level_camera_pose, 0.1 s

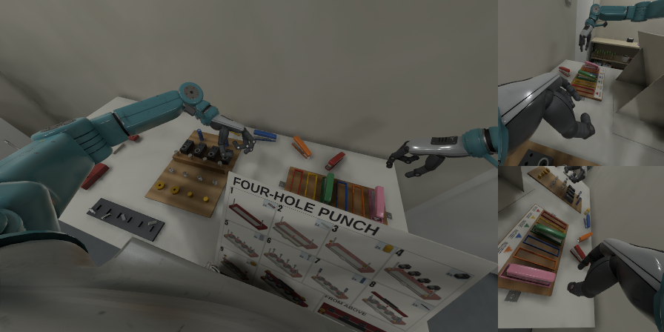R 448 400 285, 0 100 0, -76 0 65, 21, tips 15 22 124, 15 72 126, 7 44 70. L -31 399 332, 19 70 -69, -96 0 -27, 19, tips 17 -23 107, 17 -70 108, 7 -44 74. Base. Camera 534, 0 80 60, 100 0 0
R612600321500600500424500565021t500500500i500500500m500500500 L492600333519570431404500473019t500500500i500500500m500500500 B500500500

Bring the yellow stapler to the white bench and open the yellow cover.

R614597324500600501435500576021m500500502
